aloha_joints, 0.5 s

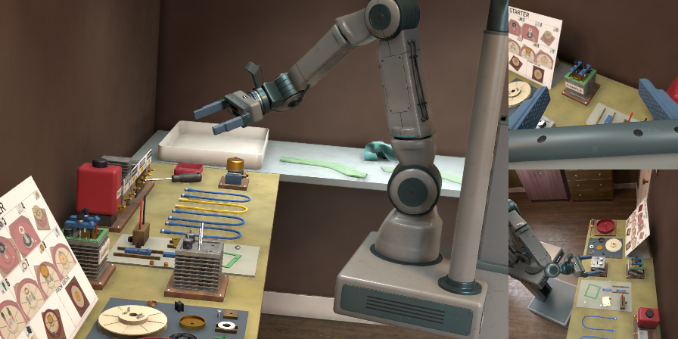R joints -5 10 -27 124 93 61 45, 565 16 1173, 67 65 -36, 72 -68 11, 110. Torso joints 542. Base. Camera -163 1778 1533, 31 -92 -24, -94 -34 8
[-0.081, 0.168, -0.467, 2.164, 1.619, 1.071, 0.790, 1.00, 0.542, 0.000, 0.000, 0.000]

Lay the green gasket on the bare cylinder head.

[-0.232, 0.522, -0.670, 2.068, 1.538, 1.209, 0.605, 1.00, 0.542, 0.000, 0.000, 0.000]
